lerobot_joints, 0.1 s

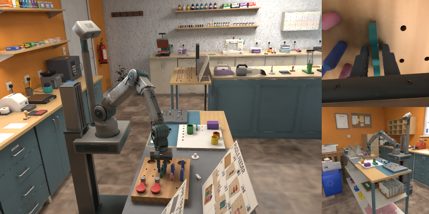R joints 24 45 -28 93 27 48 29, 461 -382 56, 0 0 -100, -100 5 0, 20. Torso joints 533. Base. Camera 593 -1513 814, -10 94 -34, 99 9 -4
{"j1.pos": 24.0, "j2.pos": 45.3, "j3.pos": -28.4, "j4.pos": 93.5, "j5.pos": 26.5, "j6.pos": 48.3, "j7.pos": 29.5, "grip.pos": 19, "t1.pos": 532.9, "forward.pos": 0.0, "left.pos": 0.0, "turn_left.pos": 0.0}

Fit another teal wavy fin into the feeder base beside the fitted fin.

{"j1.pos": 23.4, "j2.pos": 43.4, "j3.pos": -29.2, "j4.pos": 93.2, "j5.pos": 25.6, "j6.pos": 50.4, "j7.pos": 30.2, "grip.pos": 19, "t1.pos": 533.0, "forward.pos": 0.0, "left.pos": 0.0, "turn_left.pos": 0.0}
